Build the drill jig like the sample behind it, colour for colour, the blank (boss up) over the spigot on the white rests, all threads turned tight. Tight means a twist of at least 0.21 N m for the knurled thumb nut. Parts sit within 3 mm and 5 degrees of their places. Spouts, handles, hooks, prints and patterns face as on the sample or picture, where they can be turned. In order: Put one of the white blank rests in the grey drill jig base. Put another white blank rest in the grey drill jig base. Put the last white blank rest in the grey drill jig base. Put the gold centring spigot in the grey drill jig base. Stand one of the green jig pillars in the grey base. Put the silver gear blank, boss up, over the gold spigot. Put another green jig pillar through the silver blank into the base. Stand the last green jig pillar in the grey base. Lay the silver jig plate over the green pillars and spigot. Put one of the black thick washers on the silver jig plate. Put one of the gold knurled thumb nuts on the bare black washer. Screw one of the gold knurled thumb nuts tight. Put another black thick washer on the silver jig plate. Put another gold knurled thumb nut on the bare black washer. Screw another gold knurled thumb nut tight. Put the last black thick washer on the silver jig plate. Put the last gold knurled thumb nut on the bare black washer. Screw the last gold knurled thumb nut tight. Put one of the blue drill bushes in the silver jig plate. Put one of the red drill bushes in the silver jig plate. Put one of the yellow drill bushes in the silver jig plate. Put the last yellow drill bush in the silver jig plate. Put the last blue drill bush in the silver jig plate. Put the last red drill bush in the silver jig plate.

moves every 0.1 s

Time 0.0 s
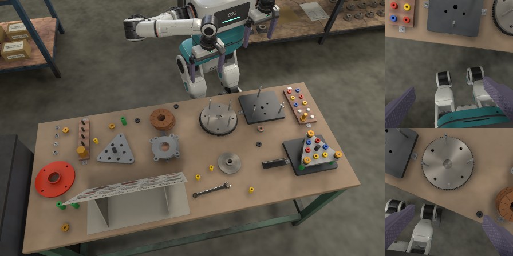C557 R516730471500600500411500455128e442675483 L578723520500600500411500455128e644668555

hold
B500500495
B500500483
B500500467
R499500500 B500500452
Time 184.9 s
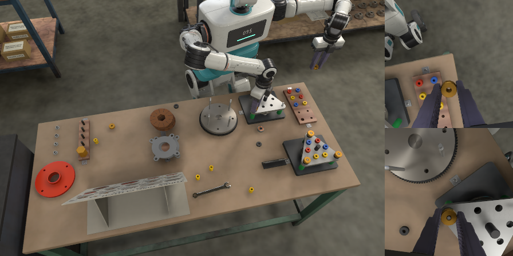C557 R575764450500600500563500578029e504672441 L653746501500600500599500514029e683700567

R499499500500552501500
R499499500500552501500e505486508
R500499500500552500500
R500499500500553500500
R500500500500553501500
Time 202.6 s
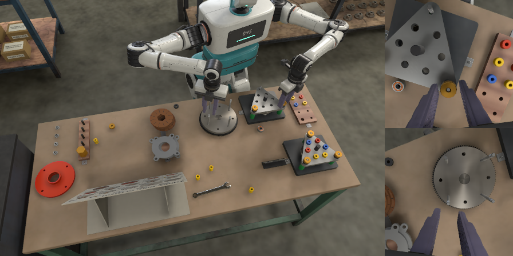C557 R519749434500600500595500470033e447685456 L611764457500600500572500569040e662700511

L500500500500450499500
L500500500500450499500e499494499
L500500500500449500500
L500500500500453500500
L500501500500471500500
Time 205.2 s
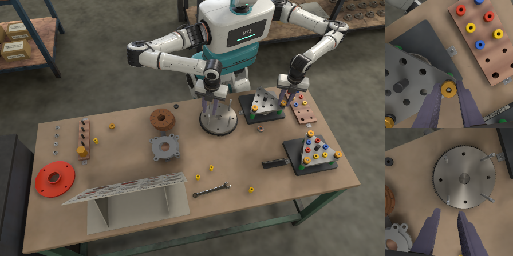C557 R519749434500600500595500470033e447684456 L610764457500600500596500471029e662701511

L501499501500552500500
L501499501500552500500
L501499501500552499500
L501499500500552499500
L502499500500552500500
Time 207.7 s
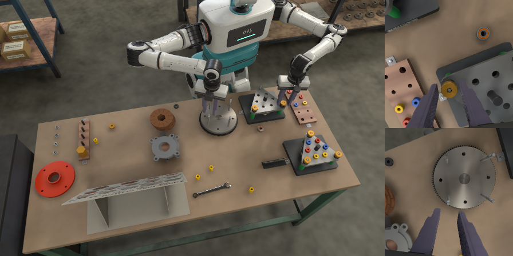C557 R519749434500600500595500470033e447684456 L611764457500600500400500495040e662705511

Re501501500 L500500500500450500500
L500500500500448500500e500495501
L500500500500448500500
L500498500500448500500
L500500501500448500500
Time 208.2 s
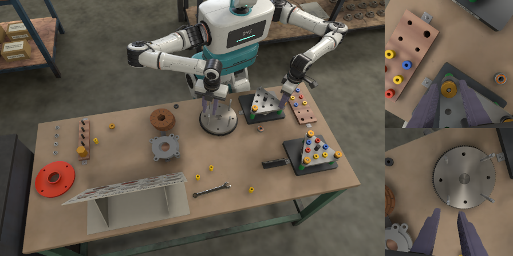C557 R519749434500600500595500470033e447685456 L611763457500600500448500414040e662702511

L500501500500448500500
L500501500500448500500
L500500500500448500500
L500500500500448500500
L500500500500448500500
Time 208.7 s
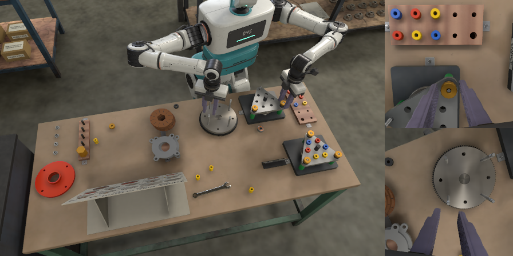C557 R519749434500600500595500470033e447685456 L611764457500600500543500410040e662702511

L500500500500448500500
L500499500500448500500
L500499500500448500500
L500500500500448500500
L500501500500448500500
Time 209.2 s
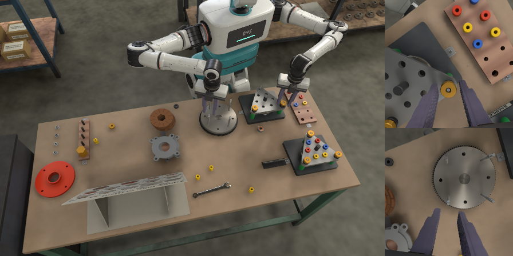C557 R519749434500600500595500470033e447685456 L611763457500600500599500485040e662701511

L500500500500448500500
L500500500500448500500
L500500500500448500500
L500500500500448500500
L500500500500448500500
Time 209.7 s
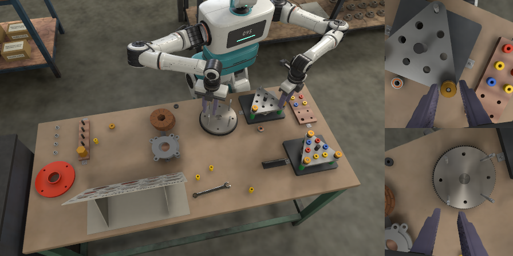C557 R519749434500600500595500470033e447685456 L611764457500600500567500574040e662700511

L500500500500448500500e500492501
L500500500500448500500
L500500500500448500500
L500500500500452500500
L500500500500470500500
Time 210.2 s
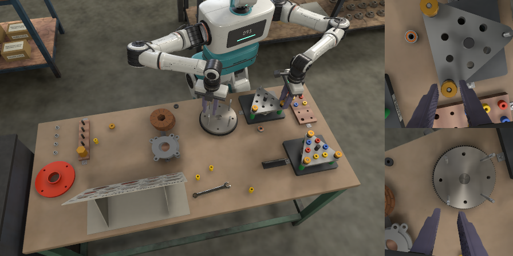C557 R519749434500600500595500470033e447684456 L611763457500600500482500598040e662697512

hold
hold
L500500500500500500460
hold
hold
hold
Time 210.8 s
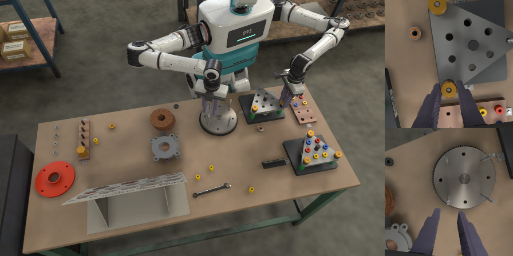C557 R519749434500600500595500470033e447684456 L610764457500600500478500598029e662697512

hold
hold
L500500500500504500500
L500500500500522500500
L500500500500541500500
L500500500500550500500
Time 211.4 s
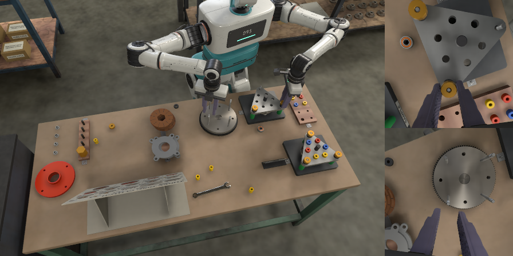C557 R519749434500600500595500470033e447684456 L610764457500600500510500599029e662698512

L500500500500552500500
L500500500500552500500
L500500500500552500500
L501499500500552500500
L501499500500552500500
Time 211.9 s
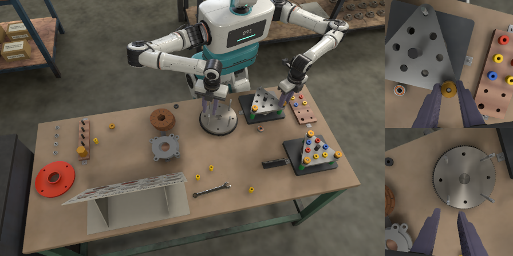C557 R519749434500600500595500470033e447684456 L610764457500600500588500547029e662700511

L501499500500552500500
L501499500499552500500
L501499500499552500500
L501499500500552500500e500499500
L501499500500552500500
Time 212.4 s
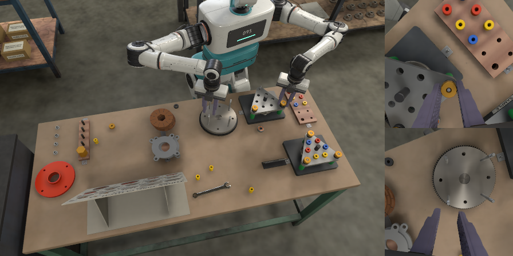C557 R519749434500600500595500470033e447684456 L610764457500600500588500453029e662701511

L501499500500552500500
L501499500500552500500
L501499500500552500500
L501499500500552500500
L501499500500552500500
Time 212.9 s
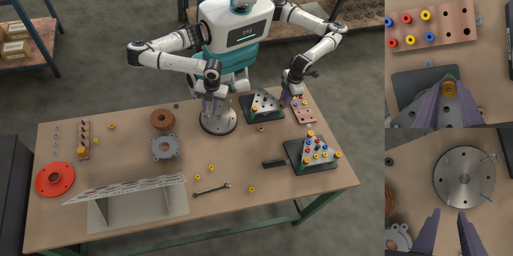C557 R519749434500600500595500470033e447684456 L610764457500600500510500400029e662703511

L501499500500552500500
L501499500499552500500
L501499500499552500500
L501499500500552500500
L501499500500552500500
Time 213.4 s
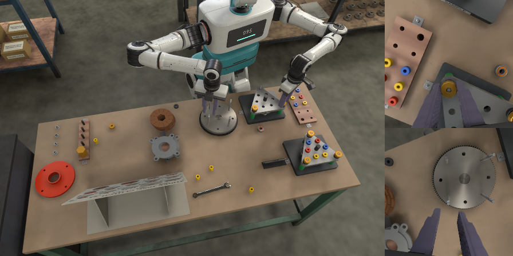C557 R519749434500600500595500470033e447684456 L610764457500600500423500437029e662704511

L501499500500552500500e501498501
L501499500500552500500
L501499499500549500500
L501499499500530500500
L501499499500511500500
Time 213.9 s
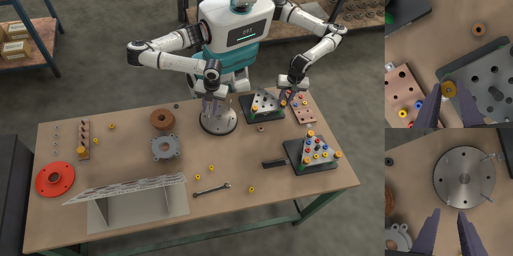C557 R519749434500600500595500470033e447683456 L610764457500600500401500516029e662704511

hold
hold
L500500500500500500500
hold
hold
hold
L500500500500500500511
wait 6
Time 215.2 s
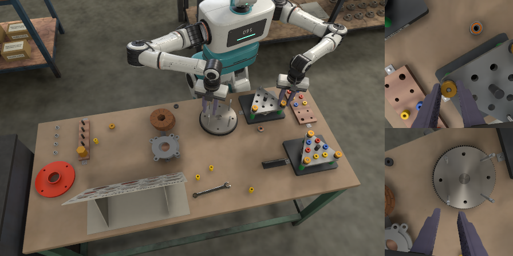C557 R519749434500600500595500470033e447683456 L610764457500600500402500519040e662704511

hold
L500500500500498500500
L500500500500481500500
L501499500500461500500
L501499499500451500500
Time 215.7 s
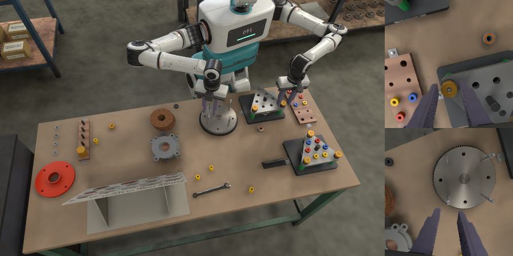C557 R519749434500600500595500470033e447683456 L611764457500600500402500480040e662704511

L500499499500448500500
L499500500500448500500
L500500501500448500500
L500500500500448500500
L500500500500448500500
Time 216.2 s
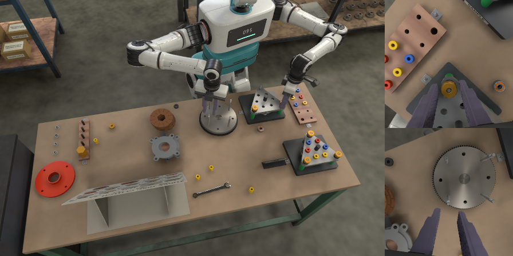C557 R519749434500600500595500470033e447683456 L611763457500600500462500407040e662704511

L500500500500448500500
L500500500500448500500
L500500500500448500500e501497501
L500500500500448500500
L500500500500448500500
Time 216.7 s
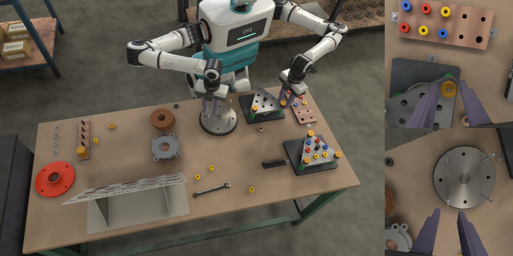C557 R519749434500600500595500470033e447683455 L611763457500600500556500417040e662703511

L500501500500448500500
L500500500500448500500
L500499500500448500500
L500499500500448500500e500494501
L500500500500448500500
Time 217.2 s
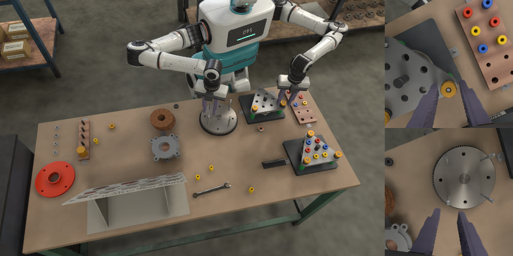C557 R519750434500600500595500470033e447683456 L611764457500600500600500501040e662702511

L500500500500448500500
L500500500500448499500
L500500500500448499500
L500500500500448500500
L500500500500448500500
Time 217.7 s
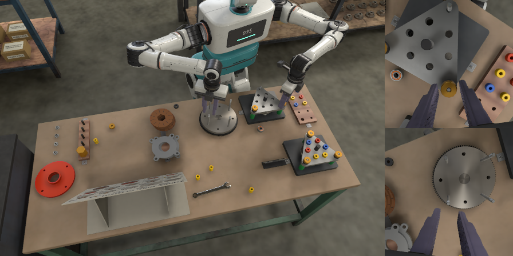C557 R519749434500600500595500470033e447684456 L611764457500600500555500583040e662700511

L500500500500448500500
L500500500500448500500
L500500500500449500500
L500500500500466500500
L500500500500486500500
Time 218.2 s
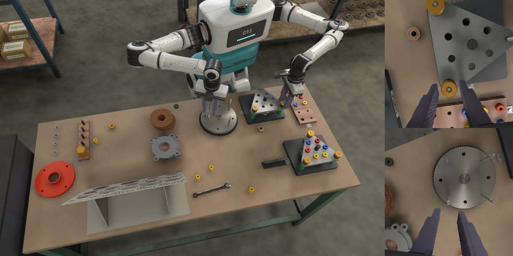C557 R519749434500600500595500470033e447684456 L611763457500600500479500598040e662699511

hold
L500500500500500500460
hold
hold
hold
hold
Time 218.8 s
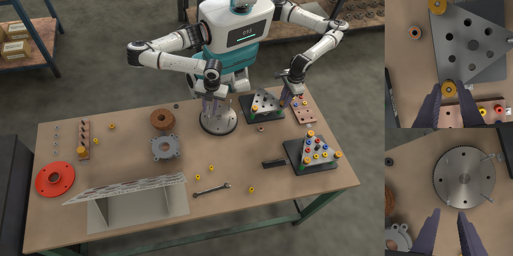C557 R519749434500600500595500470033e447684456 L611763457500600500478500598029e662699511

hold
L500500500500502500500
L500500500500518500500
L500500500500538500500
L500500500500549500500
L500500500500552500500
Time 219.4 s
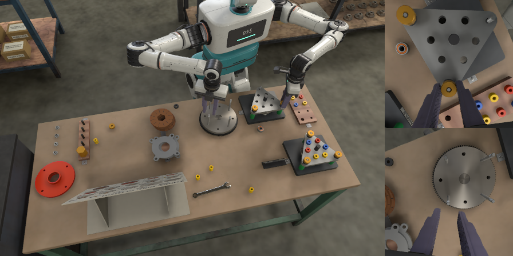C557 R519749434500600500595500470033e447684456 L611763457500600500525500597029e662700511

L500500500500552500500
L500500500500552500500
L500500500500552500500e500498500
L500500500500552500500
L500500500500552500500
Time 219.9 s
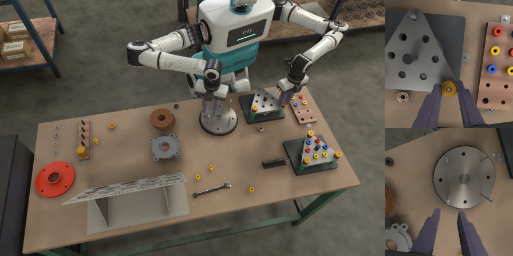C557 R519749434500600500595500470033e447683456 L610764457500600500594500533029e662701511

L501500500500552500500
L501500500500552500500
L501500500500552500500
L501500500500552500500
L501500500500552500500
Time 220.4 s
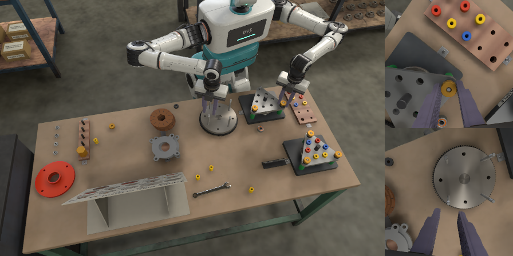C557 R519749434500600500595500470033e447684456 L610764457500600500580500440029e662702511

L501500500500552500500
L501500500500552500500
L501500500500552500500
L501499500500552500500
L501499500500552500500
